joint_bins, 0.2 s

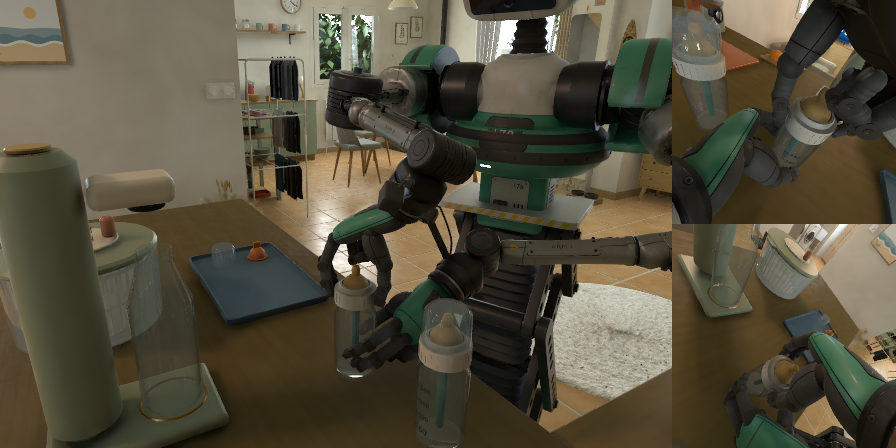R joints 92 3 -100 61 72 -111 139, 533 -48 128, 0 -1 -100, 10 -99 1, 56, tips 15 10 125, 24 81 125, 6 81 125, -10 42 56, -22 42 51. L joints 54 34 -81 101 4 -47 134, 531 -41 48, 29 -74 -61, -92 -39 4, 53, tips 15 -13 124, 24 -81 125, 6 -81 126, -10 -43 56, -22 -42 51. Torso joints 364. Base. Camera 1021 283 429, -76 -57 -32, -60 80 -1

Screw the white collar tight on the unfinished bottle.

133 147 124 166 113 148 97 166 128 125 128 128 132 128 128 131 128 128 128 130 128 128 128 128 128 128 128 128 128 128 102 128 128 128 128 128 128 128 128 128 128 128 128 128 128 128 128 128 128 128
